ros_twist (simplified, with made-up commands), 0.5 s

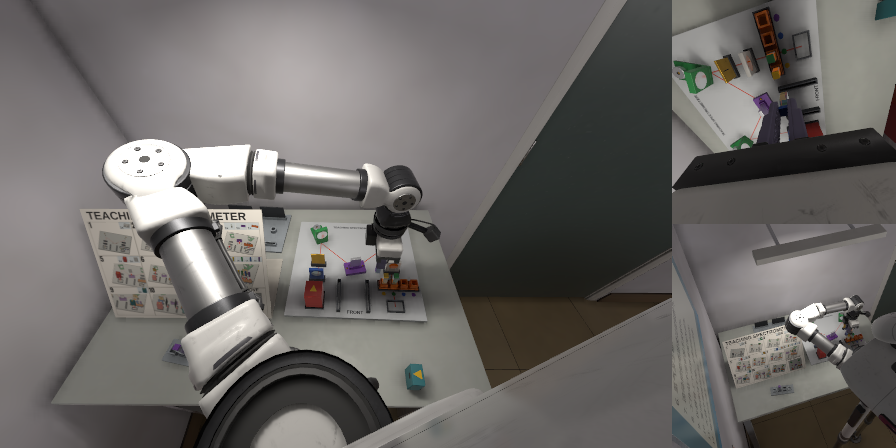R 514 -241 158, 0 0 -100, -92 40 0, 12. Base. Head -20 48. Camera 244 -27 654, 63 -23 -74, -34 -94 0

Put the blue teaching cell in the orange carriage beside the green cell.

twist: {linear: {x: -0.045, y: -0.144, z: -0.094}, angular: {x: 0.00, y: 0.01, z: 0.02}}
gripper: {position: 0.008}
cmd_vel: {linear: {x: 0.000, y: 0.000}, angular: {z: 0.000}}
head: {pan: 0.00, tilt: 0.00}
